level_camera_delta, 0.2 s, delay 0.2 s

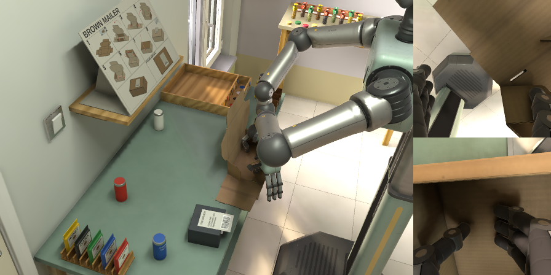R 254 1200 1385, -9 99 4, 92 10 -38, 31, tips 0 -25 145, 23 24 147, 0 24 147, -23 23 147. L 281 1173 1167, 0 100 0, -38 0 93, 126, tips 0 75 145, 23 -74 147, 0 -74 147, -23 -74 147. Base. Camera 2023, 3 63 77, 100 -4 0

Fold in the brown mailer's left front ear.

R501512500500500502502t500500499i500505502m500501502r500507502 L526502514500500499499t500502499i500500500m500500500r500500500 B500500500
